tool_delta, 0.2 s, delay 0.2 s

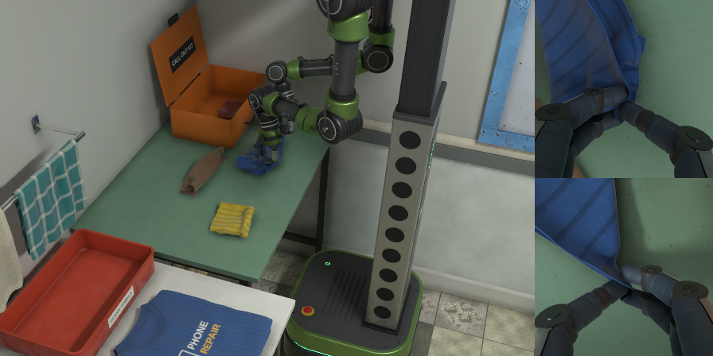R 64 1360 2065, -10 99 14, -61 -17 78, 0, tips 0 -5 143, 12 5 145, -12 4 144. L 2 1344 1872, -16 97 20, 60 25 -76, 0, tips 0 3 141, 12 -6 144, -12 -6 144. Base. Camera 1401, 1 60 80, 100 -1 0

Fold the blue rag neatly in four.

R504502466483505484500t500514493i500487494m500489495 L497502472512495483501t500489494i500510495m500511495
